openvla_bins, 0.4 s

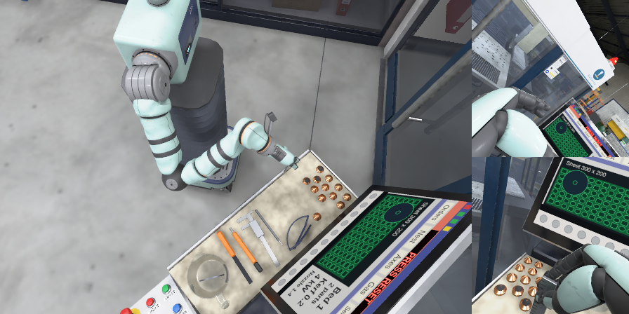R 183 4 1024, 44 10 89, 64 66 -39, 0, tips 14 35 104, 19 48 106, 2 46 105. L 134 -494 829, -15 90 -41, -98 -19 -8, 81, tips 13 10 103, 18 -89 104, 3 -89 105. Camera 1111, 0 -34 -94

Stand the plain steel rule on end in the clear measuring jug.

131 137 86 125 132 129 0 128 128 128 128 128 128 128 128 128 128 128 128 128 128 128 255 128 128 128 128 128 128 128 128 128
